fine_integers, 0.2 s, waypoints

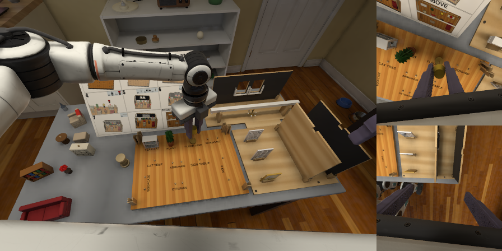R 330 -410 288, 0 0 -100, 5 -100 0, 128. L 459 -5 91, 0 0 -100, 62 -79 0, 26. Base. Head 2 54. Camera 143 2 566, 59 2 -81, 3 -100 0
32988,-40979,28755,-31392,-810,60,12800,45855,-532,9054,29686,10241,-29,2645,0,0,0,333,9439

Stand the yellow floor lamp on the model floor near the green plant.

32969,-40951,28746,-31393,-811,61,12800,45852,-532,8654,29683,10244,-24,2206,7,2,2,340,9435
